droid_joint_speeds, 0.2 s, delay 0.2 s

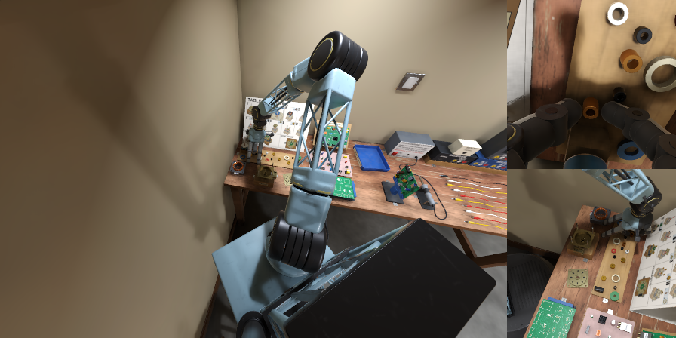R joints 48 48 35 106 -30 34 -147, 681 -210 32, 8 13 -99, -86 52 0, 19, tips 0 -22 175, 30 125 157, 0 20 178, -30 125 157. Torso joints 472. Base. Camera 5 167 836, 53 -29 -80, -49 -87 0

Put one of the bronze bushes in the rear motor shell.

[0.00, 0.00, 0.00, 0.00, 0.00, 0.00, 0.00, 1.00, 0.000, 0.016, 0.000, 0.000, 0.000, 0.000, 0.000, -0.013, 0.000, 0.000, 0.000, 0.000, 0.000, 0.000, 0.000, 0.00]
